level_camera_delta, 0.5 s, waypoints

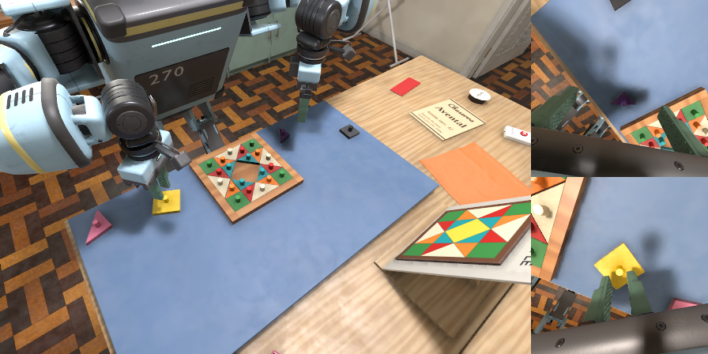R -202 496 362, 0 100 0, -23 0 -97, 22. L 116 444 607, 0 100 -1, -14 -1 -99, 110. Base. Camera 578, 3 78 63, 100 -4 0

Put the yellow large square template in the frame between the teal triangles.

R500500500 L525496520500500500500 B500500500
